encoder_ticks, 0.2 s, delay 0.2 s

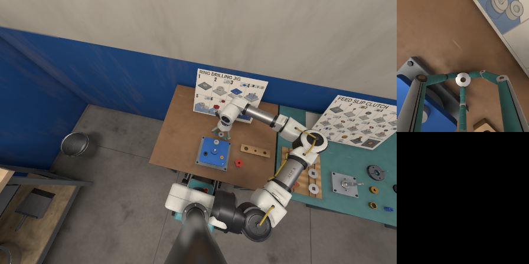R joints 99 30 -102 103 -88 80 -39, 462 -28 11, 0 0 -100, 37 -93 0, 35, tips 0 -23 198, 21 12 198, -21 12 198. Torso joints 315. Base. Camera 84 11 955, 34 11 -93, 30 -95 0
3169,2393,885,3225,1042,2954,1601,35,0,-23,198,21,12,198,-21,12,198,315,0,0,2048

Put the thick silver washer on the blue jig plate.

3230,2404,932,3271,1106,3014,1633,20,0,-16,197,11,6,196,-11,7,195,315,0,0,2048
